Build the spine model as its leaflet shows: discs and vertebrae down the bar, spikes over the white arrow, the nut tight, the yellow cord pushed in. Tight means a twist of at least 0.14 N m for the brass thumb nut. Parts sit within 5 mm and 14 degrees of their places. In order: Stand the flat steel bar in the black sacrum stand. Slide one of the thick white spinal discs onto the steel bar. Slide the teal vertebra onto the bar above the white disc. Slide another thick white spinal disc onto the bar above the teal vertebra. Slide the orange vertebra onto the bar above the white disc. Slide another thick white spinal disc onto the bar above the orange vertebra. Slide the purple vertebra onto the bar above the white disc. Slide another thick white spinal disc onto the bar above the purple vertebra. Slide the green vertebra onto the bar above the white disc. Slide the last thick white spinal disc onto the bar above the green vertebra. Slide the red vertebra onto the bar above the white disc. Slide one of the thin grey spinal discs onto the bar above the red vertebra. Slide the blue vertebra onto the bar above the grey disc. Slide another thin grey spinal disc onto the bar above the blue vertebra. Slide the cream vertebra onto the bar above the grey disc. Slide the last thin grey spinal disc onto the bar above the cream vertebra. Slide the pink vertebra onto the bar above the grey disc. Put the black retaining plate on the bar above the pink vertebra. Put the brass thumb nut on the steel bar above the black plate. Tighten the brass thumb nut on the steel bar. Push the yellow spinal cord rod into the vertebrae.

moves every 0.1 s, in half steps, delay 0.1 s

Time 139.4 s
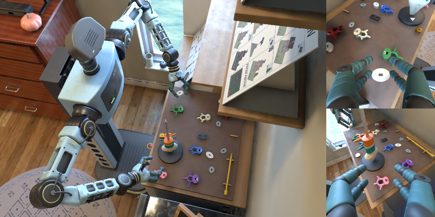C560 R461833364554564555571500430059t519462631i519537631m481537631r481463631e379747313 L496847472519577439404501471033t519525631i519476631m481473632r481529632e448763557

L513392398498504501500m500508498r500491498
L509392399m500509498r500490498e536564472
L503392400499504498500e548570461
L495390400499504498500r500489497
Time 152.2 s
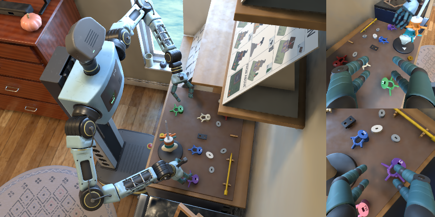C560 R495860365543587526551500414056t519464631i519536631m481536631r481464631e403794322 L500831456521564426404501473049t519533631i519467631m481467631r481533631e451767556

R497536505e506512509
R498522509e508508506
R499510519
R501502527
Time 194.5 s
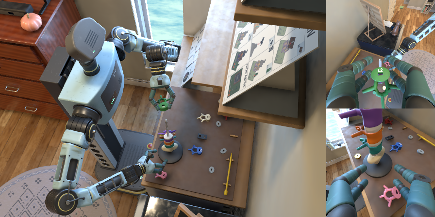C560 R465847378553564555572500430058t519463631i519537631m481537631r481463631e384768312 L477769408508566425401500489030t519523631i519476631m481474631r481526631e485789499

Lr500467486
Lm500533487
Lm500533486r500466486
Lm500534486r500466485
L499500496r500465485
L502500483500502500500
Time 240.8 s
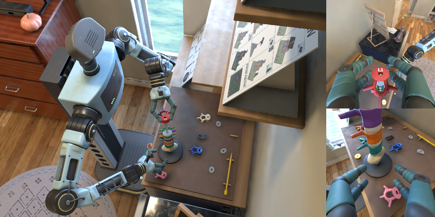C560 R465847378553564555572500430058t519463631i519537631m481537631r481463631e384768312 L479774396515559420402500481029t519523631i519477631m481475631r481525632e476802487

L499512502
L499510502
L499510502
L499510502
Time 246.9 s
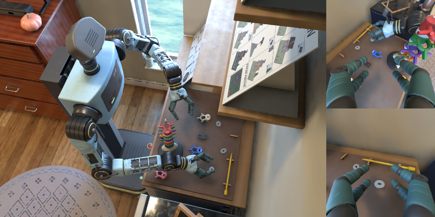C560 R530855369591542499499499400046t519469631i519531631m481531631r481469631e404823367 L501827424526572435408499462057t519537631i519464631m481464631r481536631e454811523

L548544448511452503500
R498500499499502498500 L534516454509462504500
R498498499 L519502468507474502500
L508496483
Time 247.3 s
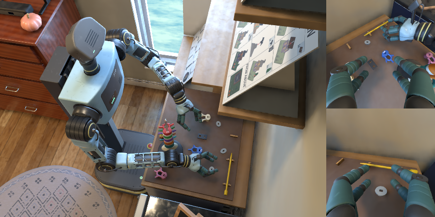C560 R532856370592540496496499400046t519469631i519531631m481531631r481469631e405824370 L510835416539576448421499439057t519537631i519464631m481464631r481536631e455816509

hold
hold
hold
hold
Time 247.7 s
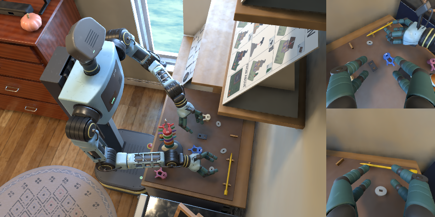C560 R532855370592540496496499400046t519469631i519531631m481531631r481469631e405824370 L511834415541577451424500435057t519537631i519464631m481464631r481536631e455816507

hold
L498498499
R498498499
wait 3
R498518501500508500500
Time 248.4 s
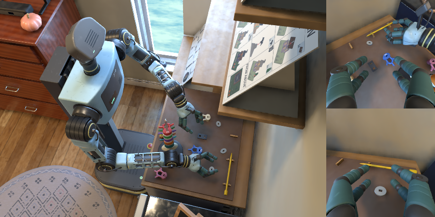C560 R532855370592540496496499400046t519469631i519531631m481531631r481469631e405824370 L511834415541576451424500435057t519537631i519464631m481464631r481536631e455816507

R496538501500516500500
R495552503500516500500 L498500501
R495550505
R497542503
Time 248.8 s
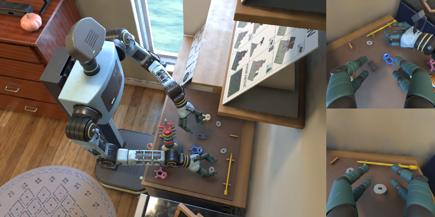C560 R531862369591539489488499401046t519469631i519531631m481531631r481469631e407824380 L511834415542576451424500435057t519537631i519464631m481464631r481536631e455816507

R496528501
R498516499
hold
hold
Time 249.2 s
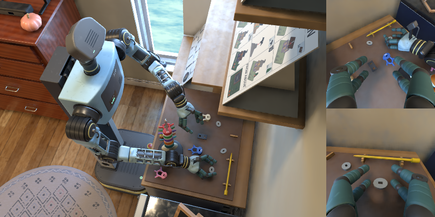C560 R531867369591539488488499401046t519469631i519531631m481531631r481469631e408824381 L511834415541576451424500435057t519537631i519464631m481464631r481536631e455816507

hold
hold
R498502501r500499501
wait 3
Rt500505500i500495500m500495500r500505500
Rt500510500m500491500
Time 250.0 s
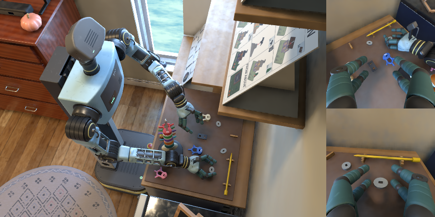C560 R531867370591539488488500401044t519469631i519530631m481530631r481470631e408824381 L511834415542576451424500435057t519537631i519464631m481464631r481536631e455816507

Rt500507500i500495500m500496500r500505500
R499502498t500504500i500495500m500496500r500505500
Rt500502500i500495500m500496500r500505500
Rr500505500
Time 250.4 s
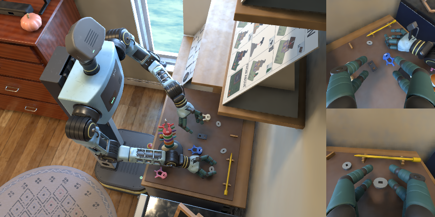C560 R531867370591539489488500401031t519477631i519524631m481524631r481471631e408824381 L511834415542576451424500435057t519537631i519464631m481464631r481536631e455816507

Ri500497500r500506499
hold
hold
hold
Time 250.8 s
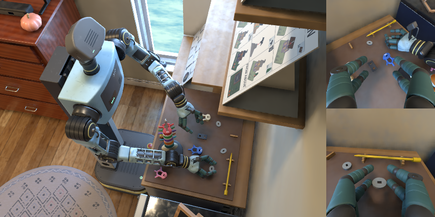C560 R531867370591539489488500401027t519478631i519521631m481522631r481472631e408824381 L511834415542576451424500435057t519537631i519464631m481464631r481536631e455816507

Rt500501500i500497499m500498499r500504499
Rt500504499i500492498m500493498r500509498
Rt500507498i500488496m500488496r500514496
Rt500507498i500489496m500488496r500515496
Rt500506498i500492497m500488496r500516496
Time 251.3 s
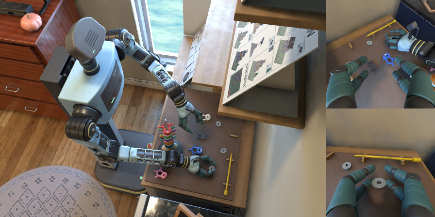C560 R531867370591539489488500401011t519484629i519512628m481519630r481473631e408824381 L511834415541576451424500435057t519537631i519464631m481464631r481536631e455816507

Rt500495502i500510503m500502501r500507500
Rm500503502r500508500
Rm500503502r500510500
Rr500511500
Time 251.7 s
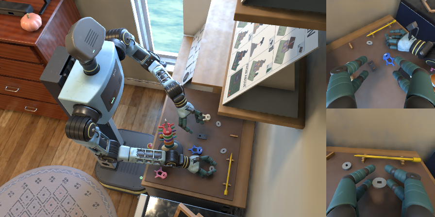C560 R531867370591539489488500401023t519480631i519519630m481523632r481474632e408824381 L511834415542576451424500435057t519537631i519464631m481464631r481536631e455816507

Rr500511499
R499498496r500511498
R499480496m500498499
R499452496m500497499r500510497e488502478
R501412496500494500500m500495498r500509497e485502450
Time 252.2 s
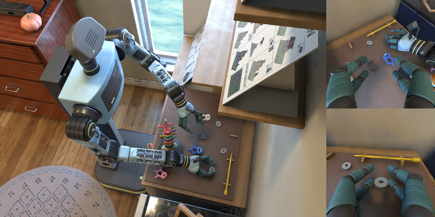C560 R531865370591540488488500401026t519479631i519521631m481526632r481479632e407824380 L511835415541577451424500435057t519537631i519464631m481464631r481536631e455816506

R502386493499486504500m500493498e490496416
R506376490499468511500m500492498r500507498e508478357
R506380490498450517500m500490498
R500386500500438523500m500489498r500506498
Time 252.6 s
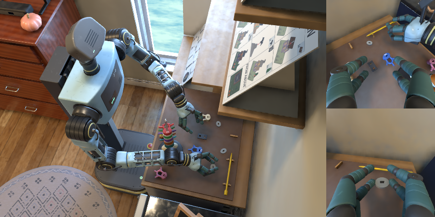C560 R532846368590543498499498400026t519479631i519521631m481527632r481480631e407821359 L511834415541576451424500435057t519537631i519464631m481464631r481536631e455816507

R489386515498434525500m500488497
R479394537497430519500m500488497r500506498
R472402553497428511500m500488497
R468408566499428504500m500488497
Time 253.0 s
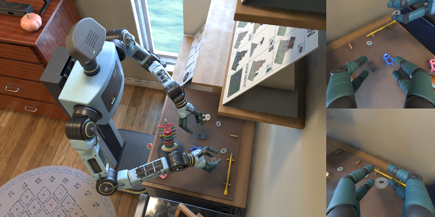C560 R531827373578554530537499407026t519479631i519522631m481525632r481478631e415807336 L511834414541577451424500435057t519537631i519464631m481464631r481536631e455816507

R461408574499428504500m500487497
R454408576499428504500
R446406572499426502500r500509497
R437406558502426501500m500488496
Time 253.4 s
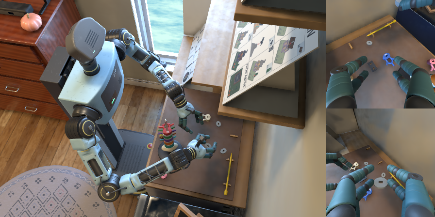C560 R523812386557557559572499431026t519479631i519522631m481523632r481476632e422799331 L511834414542576451424500435057t519537631i519464631m481464631r481536631e455816507

R429402543504428501500m500488496r500511497
R419402523510430499500m500487496
R410400505516430500500r500512497
R401402486520430499500
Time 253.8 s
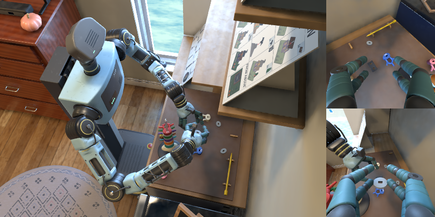C560 R510795393528555579594500467026t519479631i519522631m481522631r481476631e427794330 L511834415541576451424500435057t519537631i519464631m481464631r481536631e455816507

R396402475522432498500r500513496
R399406468520436499500
R406414465518440499500r500514496
R424432470516452500500m500487496
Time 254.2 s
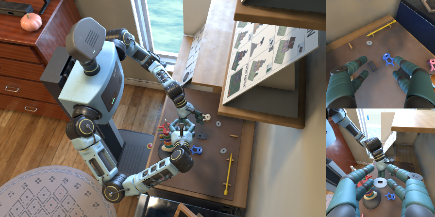C560 R491779389495545589600501506026t519479631i519522631m481522631r481476631e428790328 L511834414541576451424500435057t519537631i519464631m481464631r481536631e455816507

R445452479512464499500r500515496
R468472490
Rr500516496
R494494500502496501500m500486496
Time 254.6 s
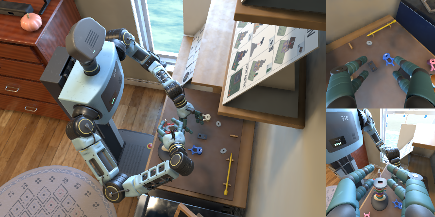C560 R482771385478540589597499525026t519479631i519522631m481522631r481476631e429789328 L511834414541577451424500435057t519537631i519464631m481464631r481536631e455816507

Rr500516495
Rr500517495
R499500504
R496502516
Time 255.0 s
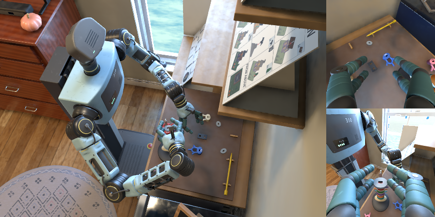C560 R482770385476539589597499526026t519479631i519522631m481523631r481477632e430789328 L511834414541577451424500435057t519537631i519464631m481464631r481536631e455816507

R492504531500502500500m500485495r500517494
R484506550499504498500r500518494
R481508561499506498500
R482506556m500484495
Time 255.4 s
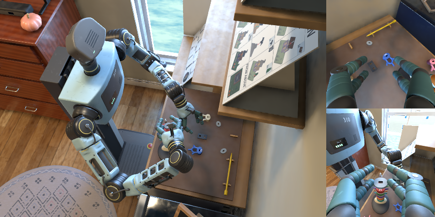C560 R480771391478539589597499524026t519479631i519522631m481523631r481477631e429791329 L511834414541577451424500435057t519537631i519464631m481464631r481536631e455816507

R486504543500504500500r500518494
R490502525m500483495
Rm500483494r500519494
hold
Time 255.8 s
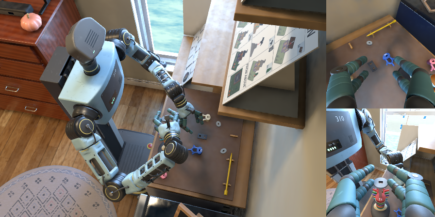C560 R478772398480539590597499522026t519479631i519522631m481523632r481477631e428793330 L511834415541577451424500435057t519537631i519464631m481464631r481536631e455816507

hold
Rm500482494
R499500502r500519493
R501502502m500481494
R501504502
R498504501m500481493r500520493
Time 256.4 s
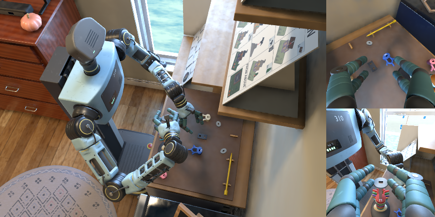C560 R479773398480539590598499522026t519479631i519522631m481523631r481478631e428793330 L511834415541576451424500435057t519537631i519464631m481464631r481536631e455816507

R498504501m500480493
R496504501
R498504501
R499504502
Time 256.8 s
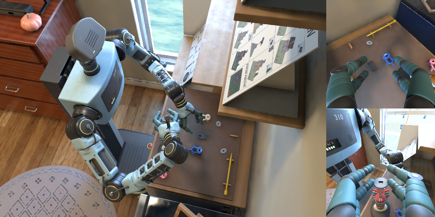C560 R478774398480539590598499522026t519479631i519522631m481523631r481478631e428793330 L511834414541577451424500435057t519537631i519464631m481464631r481536631e455816507

R499506502m500479493
Rm500479492
R496504501r500521492
R496504501m500478492
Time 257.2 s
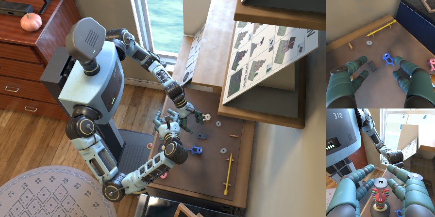C560 R478775398480539590598499522026t519479631i519522631m481523631r481478631e427793330 L511834415541577451424500435057t519537631i519464631m481464631r481536631e455816507

R498508501
R499510502
R499512502
R499512502m500477491r500522492
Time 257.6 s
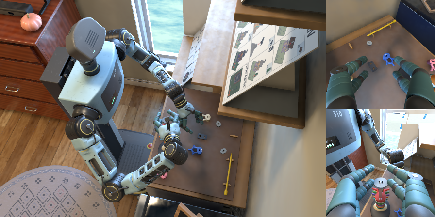C560 R478776398480539590598499522026t519479631i519522631m481523631r481478631e426794330 L511834414541577451424500435057t519537631i519464631m481464631r481536631e455816507

R499512502
R498512501
R496512501
R496510501
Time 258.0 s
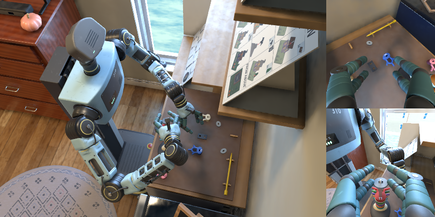C560 R478779397480539590598499522026t519479631i519522631m481523631r481478631e425795330 L511834414541577451424500435057t519537631i519464631m481464631r481536631e455816507

R499508502m500476491
Rr500523492
R499502502r500523491
hold
